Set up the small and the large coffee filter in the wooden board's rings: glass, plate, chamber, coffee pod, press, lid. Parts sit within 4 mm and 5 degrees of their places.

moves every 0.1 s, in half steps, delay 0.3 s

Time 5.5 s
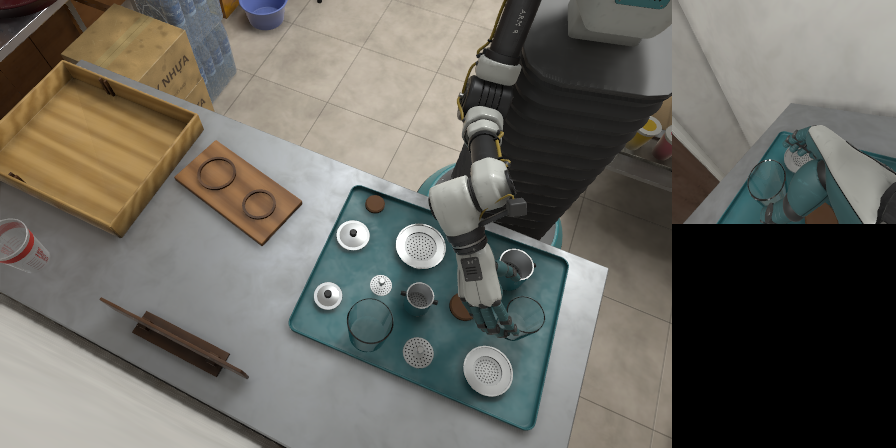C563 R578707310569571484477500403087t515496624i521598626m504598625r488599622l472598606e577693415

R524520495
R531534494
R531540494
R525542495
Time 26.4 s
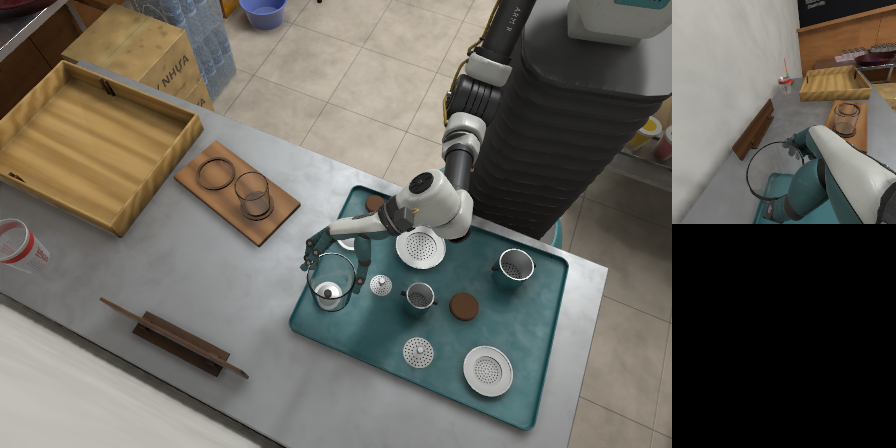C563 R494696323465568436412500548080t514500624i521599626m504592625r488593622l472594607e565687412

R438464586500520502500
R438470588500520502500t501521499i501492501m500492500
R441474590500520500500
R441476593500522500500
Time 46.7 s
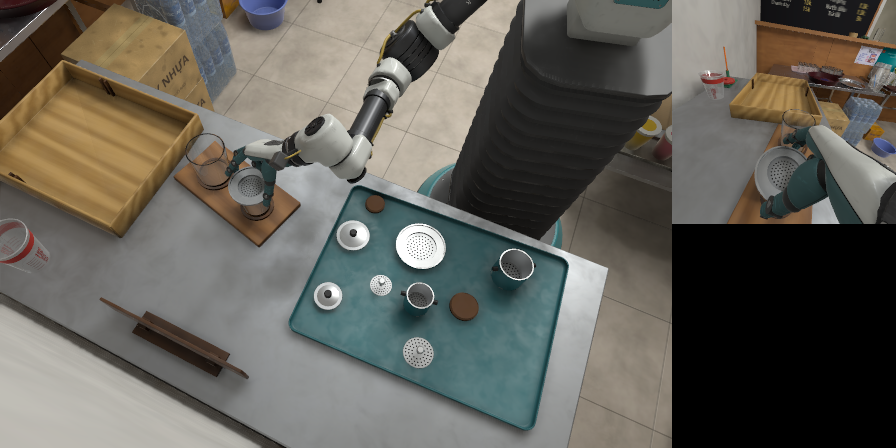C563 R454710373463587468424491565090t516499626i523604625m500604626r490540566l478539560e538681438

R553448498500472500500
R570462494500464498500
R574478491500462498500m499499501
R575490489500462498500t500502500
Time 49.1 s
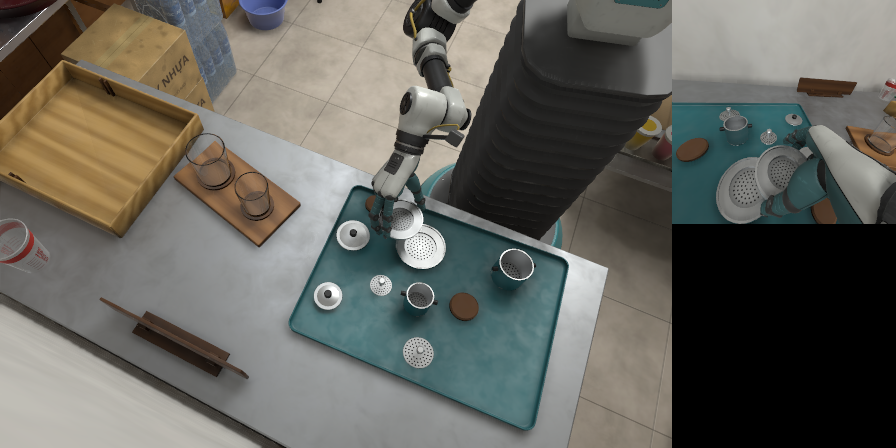C563 R537720359528588463425496434088t517501626i523604625m500605626r490540566l478539560e556693472

hold
Rm501497501
hold
hold
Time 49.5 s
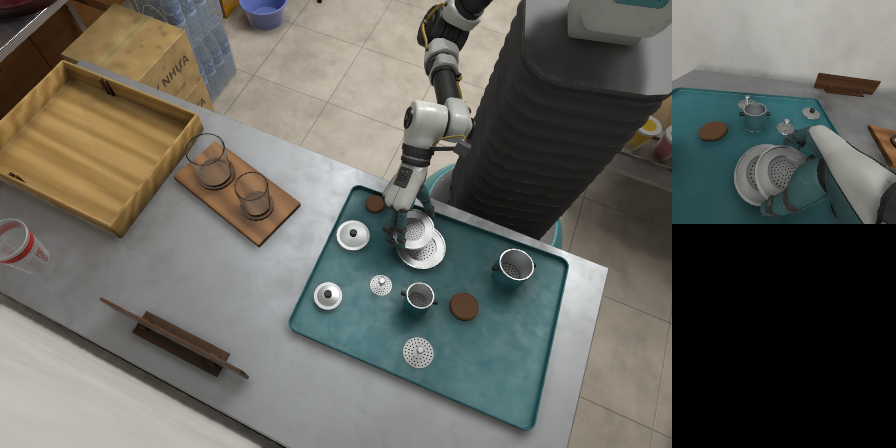C563 R541726358531588465430497429088t517501626i523604625m500605626r490540566l478539560e561695471

hold
hold
R502498498
Rt500503500m500496500
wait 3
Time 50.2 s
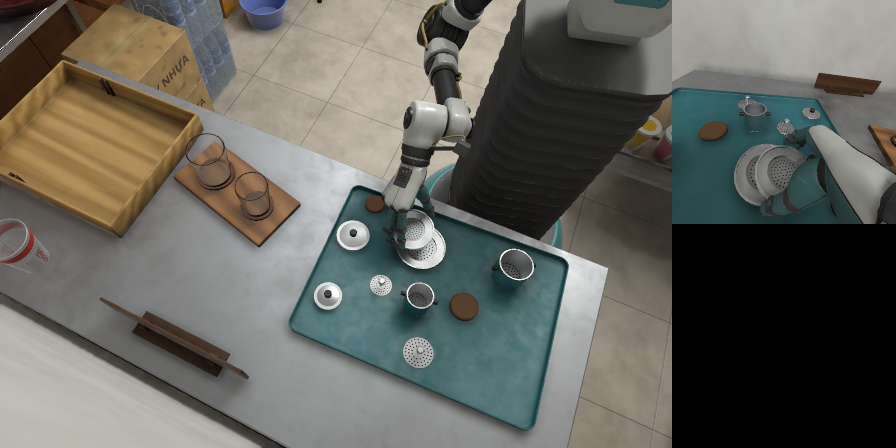C563 R541726358531588465430497429088t517501626i523604625m500605626r490540566l478539560e561696470

hold
Rm500497501
hold
hold
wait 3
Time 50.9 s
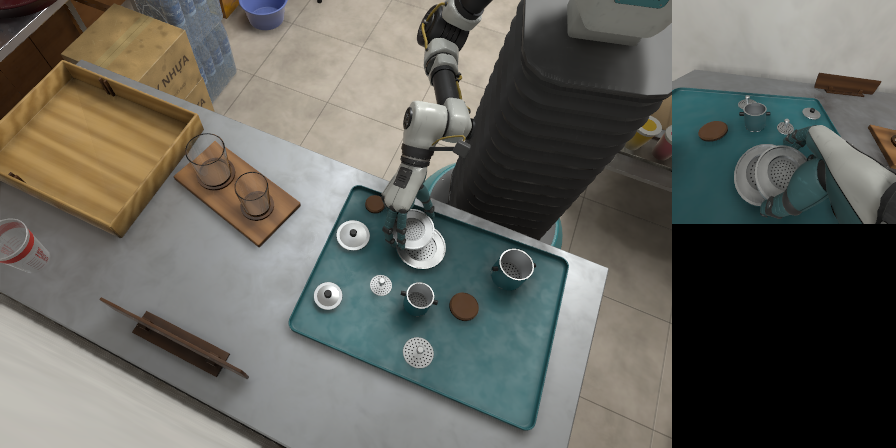C563 R541726358531588465430497429088t517501626i523604625m500605626r490540566l478539560e561696470

Rt497494499i500515494m499514497
Rt496493498m499520494
Rt497492498i500512494m500520493
Ri501508495m503513495
Ri501508495m504505499
Ri501508495m503500501
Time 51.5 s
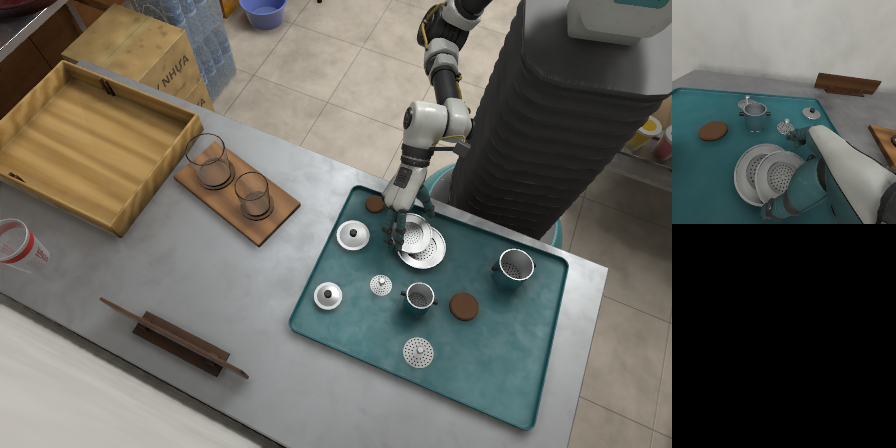C563 R541726358531588465430497429096t514496625i523616620m499621622r490540566l478539560e561696470

Rt500499500i500508495m502498501
Ri500507495
Ri501507495m501499500
hold
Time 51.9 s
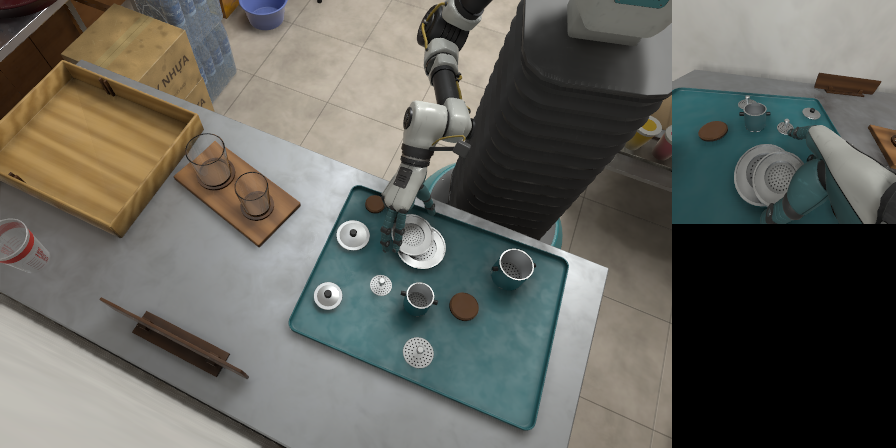C563 R541726358531588465430497429096t513493624i524622616m503628620r490540566l478539560e561696470

hold
R512508489i500502498
R522518479i500502498
R529526474
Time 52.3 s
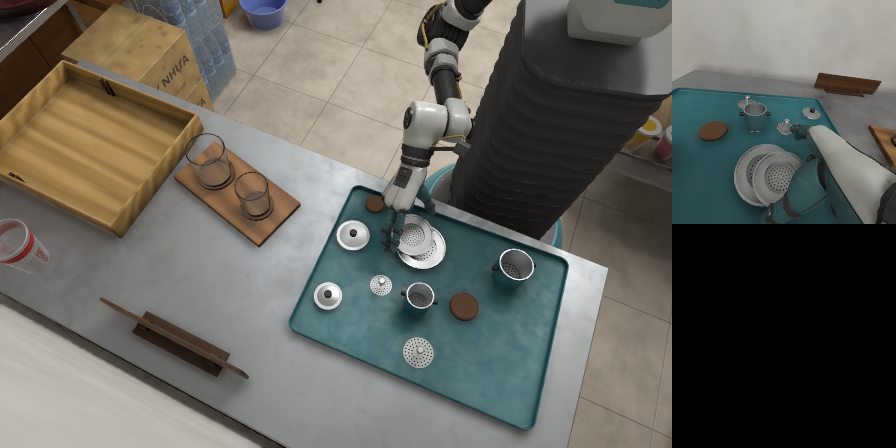C563 R541726358531588465430497429096t513492624i525630611m504626621r490540566l478539560e561696470

R526528476i500502498
R519528484
R512522489i500502498
Ri500502498
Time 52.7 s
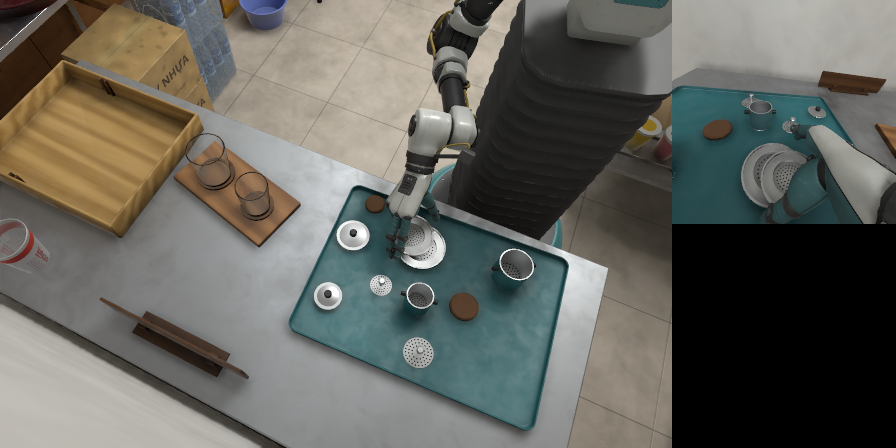C563 R545730354531588465430497429096t513492624i524629612m504626621r490540566l478539560e571700465

hold
Rt501501501i500502498
R502498500i500502498
Rt500499500
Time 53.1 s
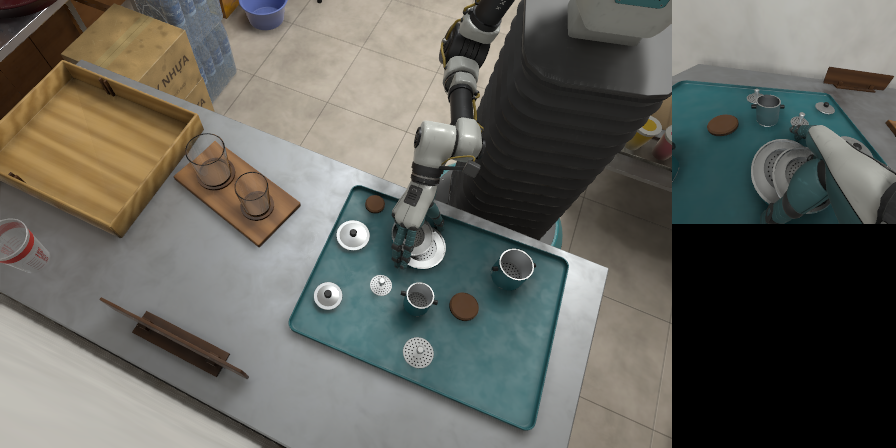C563 R547734352531588465430497429096t513492624i524627613m504626621r490540566l478539560e574701463

Rt500498499i500502498m500494502
Rt501509502m500494503
Rt501513503i500502499m499494503
Rt499500500m498494502
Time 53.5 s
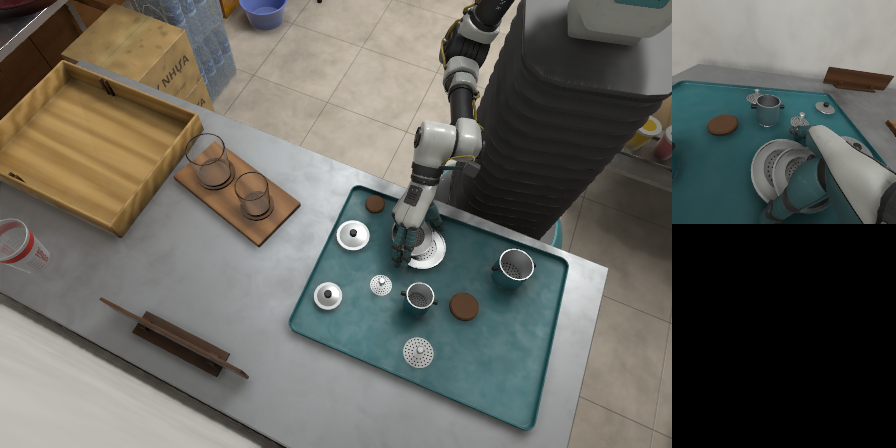C563 R547734352531588465430497429096t514492624i524625614m504626621r490540566l478539560e574701463

Rt499498499m497494502
Rt499498499i500502498m497494502
Ri500502498m501498500
Ri500503498m502494502
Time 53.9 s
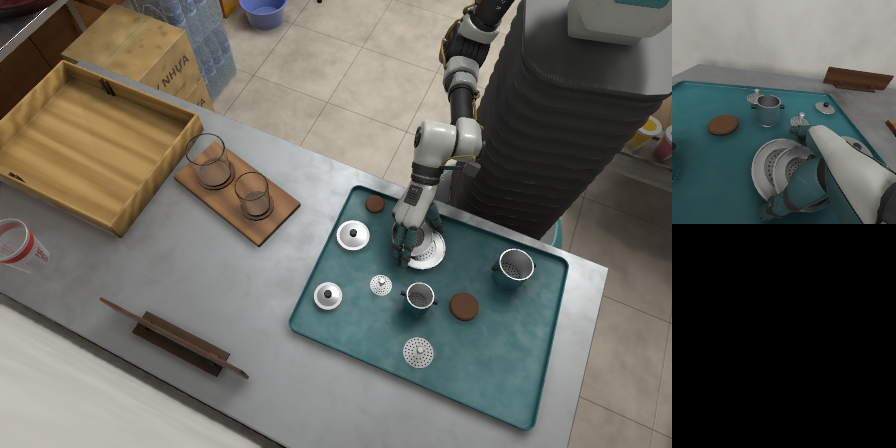C563 R547734352531588465430497429096t514496625i524627613m502618624r490540566l478539560e574701463

hold
Ri500501499
Ri501502499m499496501
Rm499497501
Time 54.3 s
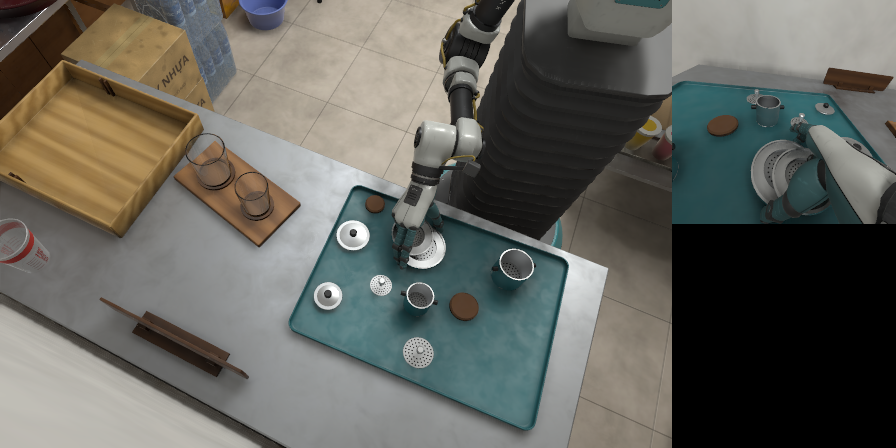C563 R547734352531588465430497429096t515496625i524630611m504616625r490540566l478539560e574701463

Rt500500499i500502498
hold
Ri500499501
R502498500t499500499m500495501
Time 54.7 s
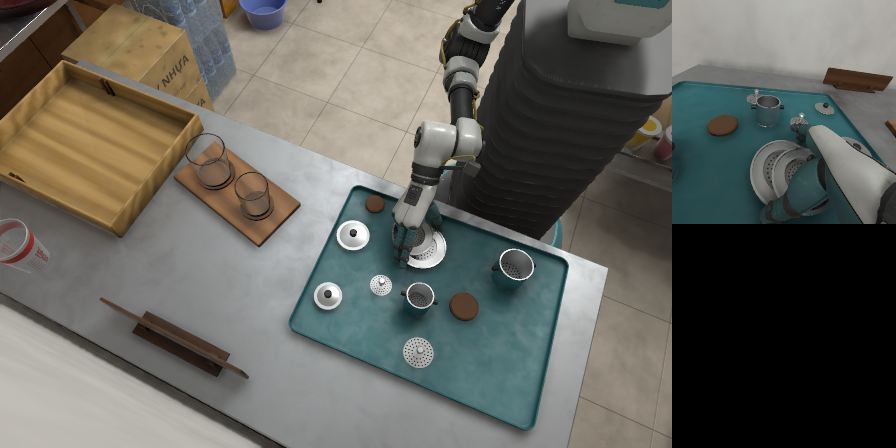C563 R547734352531588465430496429096t514495624i525631610m504616625r490540566l478539560e574701463

Rt499501500
Ri500501499
Rt500503500
Rt500504500i500501499m500497501
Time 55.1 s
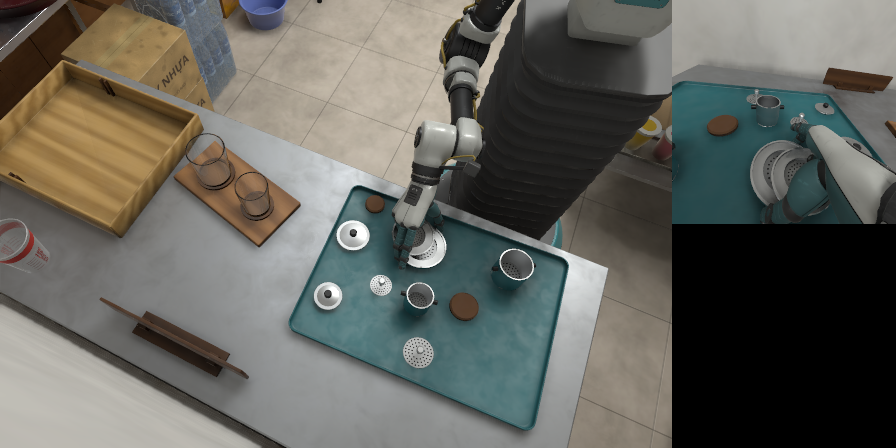C563 R547734352531588465430496429096t514495623i524630610m504615625r490540566l478539560e574701463

Ri500499500
Rt502507502i500499501m500494502
Rt502509502
hold
